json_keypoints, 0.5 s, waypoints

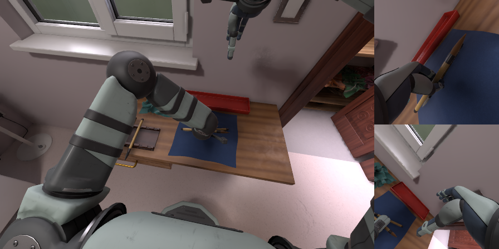R 527 -33 1219, 0 0 -100, 100 0 0, 81, tips 13 -10 103, 18 89 104, 3 90 105, -11 90 102. L 487 -7 834, 1 0 -100, -100 3 -1, 0, tips 12 -36 104, 18 -43 105, 4 -45 104, -11 -43 102. Base. Head 10 55. Camera 125 12 1410, 56 10 -82, 17 -98 0
{"right": {"points": [527.0, -32.4, 1339.0, 476.5, -32.5, 1219.1, 577.1, -32.5, 1218.9], "thumb": [12.5, -10.3, 103.3], "index": [17.8, 89.0, 104.3], "middle": [3.3, 89.6, 105.3], "ring": [-10.6, 89.9, 102.2]}, "left": {"points": [485.6, -7.2, 953.7, 476.9, -6.7, 833.6, 496.9, -7.3, 833.8], "thumb": [12.4, -36.2, 103.6], "index": [17.6, -42.6, 105.3], "middle": [3.7, -44.8, 104.4], "ring": [-10.6, -42.7, 101.6]}, "base": [0.0, 0.0, 0.000], "head": [0.175, 0.961]}

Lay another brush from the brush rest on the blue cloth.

{"right": {"points": [527.1, -32.6, 1338.9, 476.7, -32.8, 1218.9, 577.3, -32.8, 1218.9]}, "left": {"points": [478.4, -12.5, 935.5, 469.6, -11.9, 815.4, 489.6, -12.7, 815.6], "thumb": [15.0, -42.4, 101.5], "index": [16.9, -36.0, 102.6], "middle": [3.7, -44.1, 103.6], "ring": [-10.6, -42.2, 101.2]}}
